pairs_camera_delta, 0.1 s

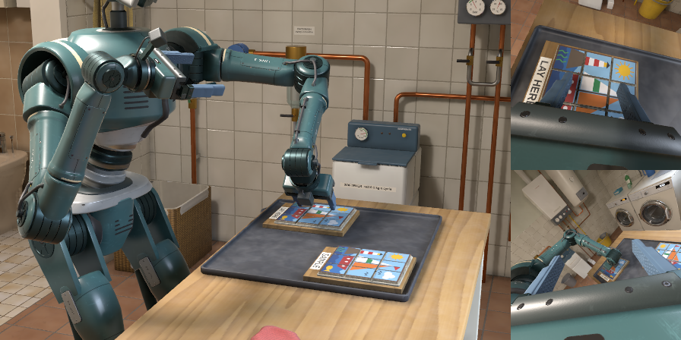R -102 -184 1504, 79 -6 61, 53 58 -62, 110. L 149 81 1926, 26 47 85, 94 9 -33, 72. Base. Camera 1426, 0 -97 -26

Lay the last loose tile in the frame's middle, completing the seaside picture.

R: position x=+0 y=+0 z=+0 | L: position x=+3 y=-24 z=+1 grip=+18 | base forward=+0 left=+0 turn_left=+0.0
